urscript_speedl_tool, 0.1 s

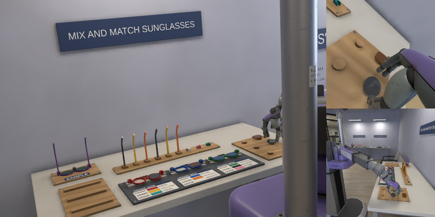R 430 501 1414, 1 100 0, -41 0 91, 51, tips 15 15 122, 24 80 123, 6 80 123, -8 31 78, -18 32 70. Base. Camera 534, -2 22 97, 99 10 0

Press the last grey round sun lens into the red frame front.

speedl(in_tool([-0.003, 0.001, 0.036, 0.00, 0.00, 0.00]), a=5)
rq_move(116)
set_thumb([0.000, 0.000, 0.000])
set_index([0.000, 0.000, 0.000])
set_middle([0.000, 0.000, 0.000])
set_ring([0.000, 0.000, 0.000])
set_little([0.000, 0.000, 0.000])
set_base([0.000, 0.000, 0.00])
